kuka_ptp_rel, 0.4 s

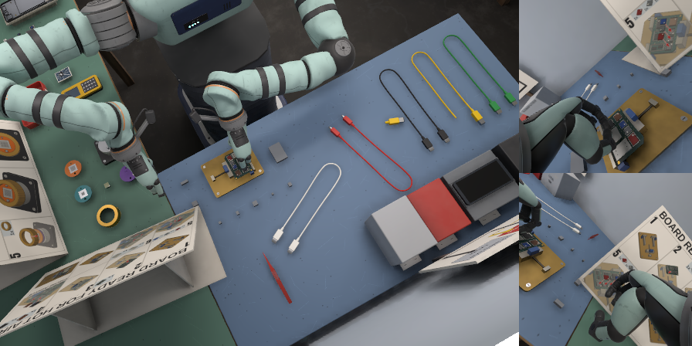R joints 142 108 -123 138 -132 71 -133, 467 -307 92, 0 0 -100, 100 -5 0, 15, tips 14 20 91, 14 59 92, 5 37 62. L joints 91 18 -61 103 84 -128 139, 493 -106 34, 1 -11 -99, -100 -1 -1, 0, tips 15 -34 90, 18 -42 91, 5 -38 53. Torso joints 128. Base. Camera 846 -132 1000, -29 5 -95, 46 88 -10

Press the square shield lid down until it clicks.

R: GRIP(15.2)
L: PTP_REL {A1 2.72, A2 1.23, A3 1.05, A4 0.82, A5 4.57, A6 -2.38, A7 1.62}
L: SET_thumb({thumb_x -0.9, thumb_y 6.9, thumb_z 3.4})
L: SET_index({index_x -1.2, index_y -6.3, index_z 2.7})
L: SET_middle({middle_x 0.0, middle_y 1.0, middle_z 2.1})
